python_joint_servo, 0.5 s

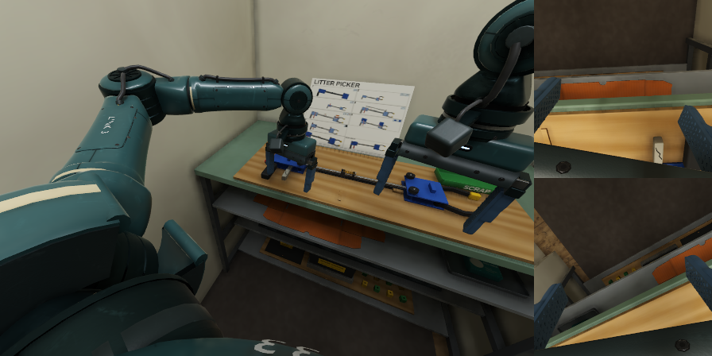R joints 113 9 -89 86 -68 97 -102, 416 27 237, 0 0 -100, 0 100 0, 110. L joints 114 59 -110 103 102 -88 -136, 447 299 132, -1 0 -100, -3 100 0, 110. Torso joints 328. Base. Head 42 37. Camera 94 58 450, 60 53 -60, 67 -75 0
right.servo_j([1.967, 0.163, -1.546, 1.494, -1.186, 1.685, -1.783])
right.gripper.move(0.110)
left.servo_j([1.987, 1.030, -1.925, 1.803, 1.788, -1.537, -2.381])
left.gripper.move(0.110)
torso.move(0.328)
base.move(0.000, 0.000, 0.000)
head.move(0.730, 0.646)

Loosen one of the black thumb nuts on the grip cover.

right.servo_j([1.965, 0.161, -1.547, 1.490, -1.186, 1.685, -1.786])
left.servo_j([1.983, 1.028, -1.924, 1.799, 1.788, -1.536, -2.383])
base.move(0.037, 0.000, 0.036)
